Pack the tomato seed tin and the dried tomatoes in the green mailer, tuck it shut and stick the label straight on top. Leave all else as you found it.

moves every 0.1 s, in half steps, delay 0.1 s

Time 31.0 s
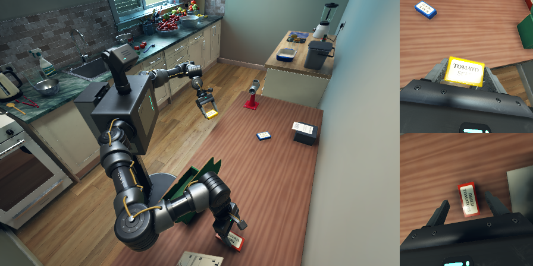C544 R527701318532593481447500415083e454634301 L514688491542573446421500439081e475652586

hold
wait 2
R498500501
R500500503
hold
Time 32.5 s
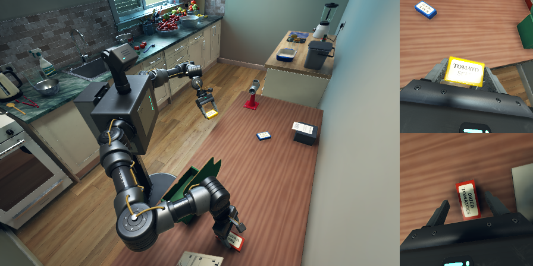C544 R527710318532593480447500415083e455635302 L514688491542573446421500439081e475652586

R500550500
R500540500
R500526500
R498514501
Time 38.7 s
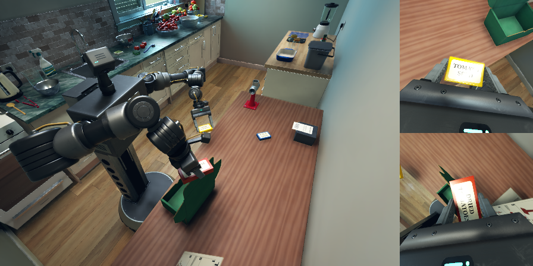C544 R490634345534593515540500408052e410580323 L501689454522573435405500468081e493652560

B470502433
B473502439
R504500505 L502502503 B477501448
B482501460
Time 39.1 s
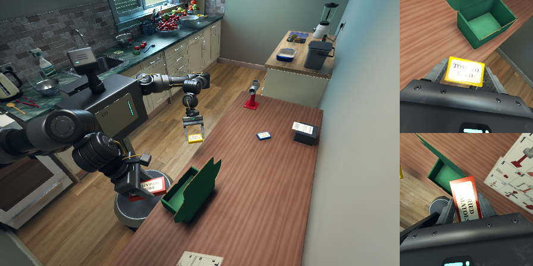C544 R450634328537593508519500402052e363580325 L485688432507573432401500489081e501652534

R505500504 L502502503 B488501474
L504502502 B493500485
R507500502 L505500504
R506500501 L504500502
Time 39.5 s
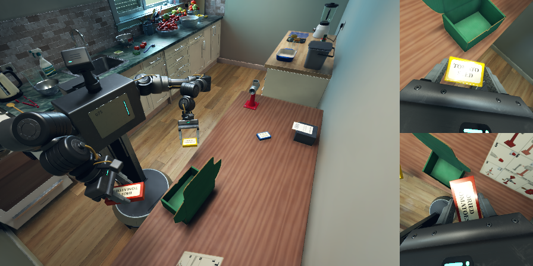C544 R441634326537593506514500401052e354580328 L481688428504573432400500494081e502652529

hold
hold
hold
R497506500 L496500491500502500500
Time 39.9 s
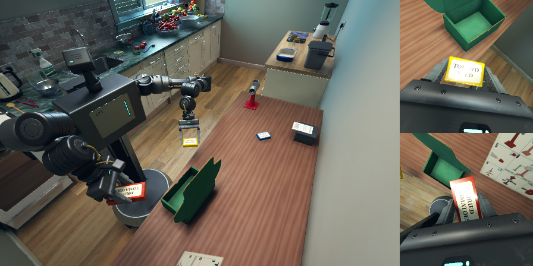C544 R441634326537593506514500401052e354580328 L481688428504573432400500494081e502652529

R500518500 L496502478500506500500
R501542502 L493506450500514500500
R500564500 L488508420500520500500
R500586497 L483510393500526500500
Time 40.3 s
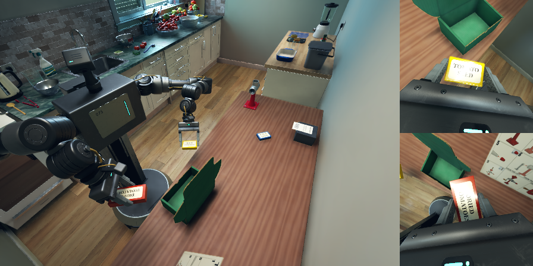C544 R442641327537593505514500401052e354584325 L480689420498573431400500503081e504655520

R499598496 L479510378500532500500
R499604498 L477512372500534500500
R500602500 L478512377500532500500
R500602503e504550475 L477512375499532498500
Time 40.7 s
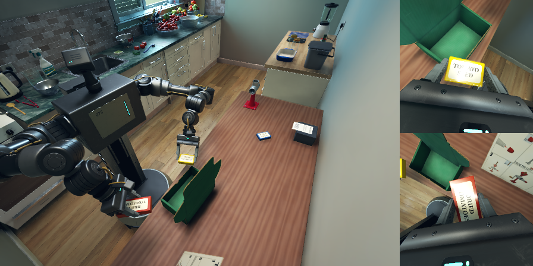C544 R442662326537593506514500401052e354595318 L476692395483573434403500525081e504658496

R498602501e506550478 L478512377499532498500
R497602500500498500500e507552480 L480510375499534498500
R497602500e510556480 L480510375500534500500
R499594498e511550484 L481510384500530500500
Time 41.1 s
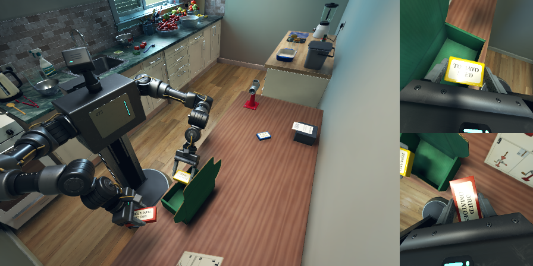C544 R442683326537593506515500401052e356606314 L471694370468573440412500547081e498656471

R500582500 L483508400499526498500
R500558503 L489506428499518498500
R498534504 L495502456499512498500
R497516502 L498500481
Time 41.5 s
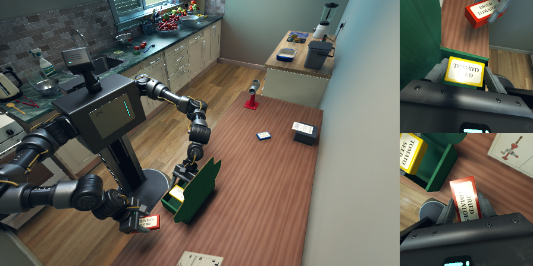C544 R442696326537593506515500401052e358613312 L469696354460573445419500559081e490650453

hold
hold
hold
hold
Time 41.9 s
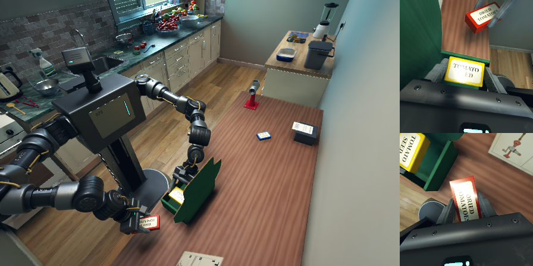C544 R441697326537593506515500401052e358613312 L469696353460573445420500559081e490650452

hold
L500500503
R501498502
hold
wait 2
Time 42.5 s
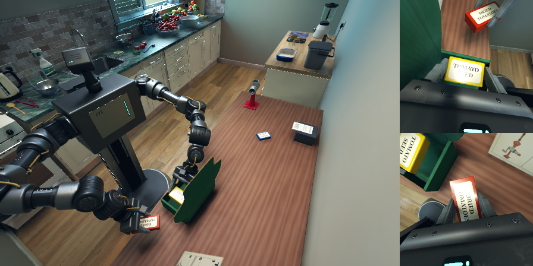C544 R442697326537593506515500401052e358613312 L469696354460573445420500559081e490650452

L500504500
L498514501
L498534501
R500498500 L498554501
L501572502
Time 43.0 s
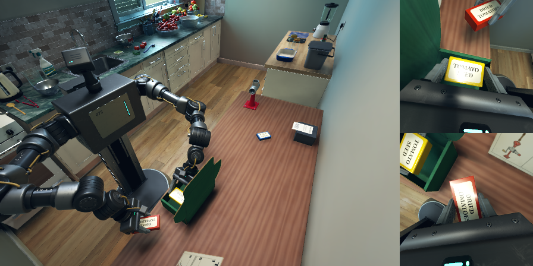C544 R442697326537593506515500401052e358613312 L469701354460573445420500559081e490654453

L501578502
L500570500
L498556501
L498536501
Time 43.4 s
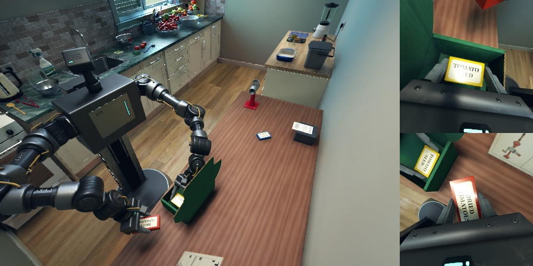C544 R442697326537593506515500401052e358613312 L469715354460573445420500559081e488661453

L498518501
L500506500
hold
hold
